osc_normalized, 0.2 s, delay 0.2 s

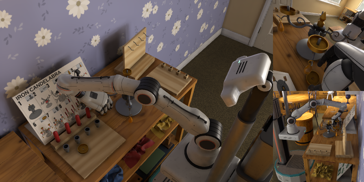R 640 139 54, 12 -20 -97, -84 -54 1, 44, tips 22 21 177, 22 111 178, 9 62 106, -14 57 94, -30 56 85. Base. Camera -103 727 1154, 44 -53 -72, -76 -65 1

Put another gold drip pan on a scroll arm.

[-0.002, 0.005, -0.082, -0.013, -0.008, -0.001, 0.37, 0.000, 0.000, 0.000, 0.000, 0.000, 0.000, 0.000, 0.000, 0.000, 0.000, 0.000, 0.000, 0.000, 0.000, 0.000, 0.000, 0.000, 0.000]
